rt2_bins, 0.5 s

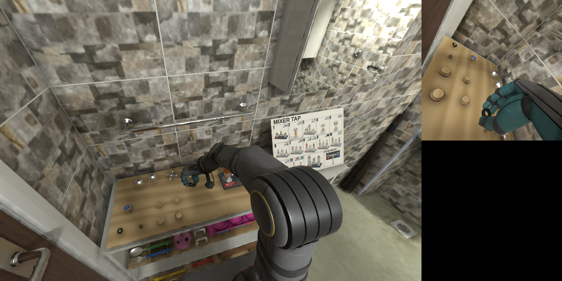R 431 104 123, 2 4 -100, 56 83 4, 12, tips 13 28 104, 20 51 106, 6 53 105. Camera 22 136 668, 75 -21 -63, -27 -96 0

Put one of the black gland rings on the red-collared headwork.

0 153 44 156 128 129 83 255 128 128 128 128 128 128 128 128 128
